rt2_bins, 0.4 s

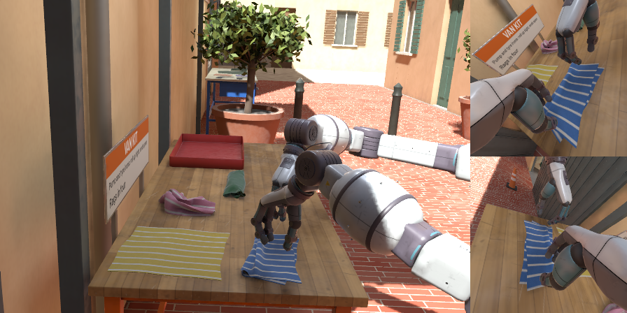R 799 -106 945, 0 0 -100, 54 84 0, 40, tips 22 28 153, 30 88 154, 6 88 154. L 837 95 946, 0 1 -100, -73 68 0, 40, tips 21 -28 154, 30 -88 155, 6 -88 154. Base. Camera 963 1219 1459, -1 -97 -26, -100 -1 4

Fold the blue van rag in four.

0 129 121 122 129 128 82 170 128 128 128 128 128 128 128 128 128 120 138 119 129 127 165 172 128 128 128 128 128 128 128 128 128 128 128 128
